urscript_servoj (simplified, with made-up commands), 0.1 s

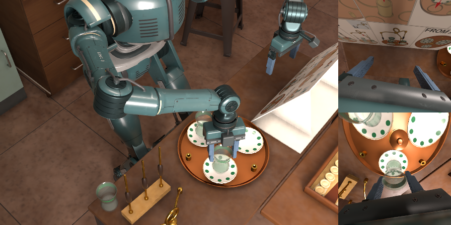R joints 97 23 -110 93 -94 74 -80, 501 -94 91, 15 -9 -98, 50 87 0, 58. L joints 82 71 -84 121 -93 91 49, 378 302 131, -1 1 -100, 0 -100 -1, 110. Torso joints 327. Base. Camera 937 -657 1119, -49 41 -77, 64 76 -1
right: servoj([1.7004, 0.4046, -1.9195, 1.6217, -1.6465, 1.2963, -1.3890])
right: rq_move(121)
left: servoj([1.4346, 1.2375, -1.4594, 2.1046, -1.6182, 1.5894, 0.8631])
left: rq_move(0)
set_torso([0.327])
set_base([0.000, 0.000, 0.0000])

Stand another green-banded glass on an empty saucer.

right: servoj([1.6905, 0.4026, -1.9245, 1.6188, -1.6557, 1.2876, -1.3860])
right: rq_move(86)
